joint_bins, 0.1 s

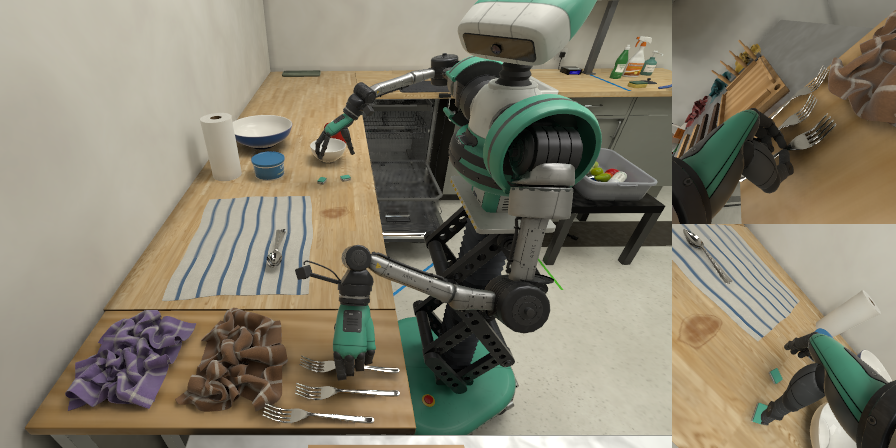R joints 87 92 -93 125 -107 49 -158, 422 -321 1041, -1 0 -100, 96 27 -1, 96, tips 15 -12 123, 21 106 124, 4 106 125, -13 107 122, -28 104 102. L joints 4 28 2 110 -13 -108 81, 395 441 921, 0 5 -100, -6 -100 -5, 0, tips 17 -36 106, 19 -53 108, 6 -44 66, -10 -40 59, -21 -40 53. Torso joints 356. Base. Camera 397 856 1557, 2 -82 -57, -100 -2 -1

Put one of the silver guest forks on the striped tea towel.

128 128 128 128 128 128 128 255 128 128 128 128 128 128 128 128 128 128 128 128 128 128 128 128 128 128 129 128 127 127 0 128 128 128 128 128 128 128 128 128 128 128 128 128 128 128 128 128 128 128
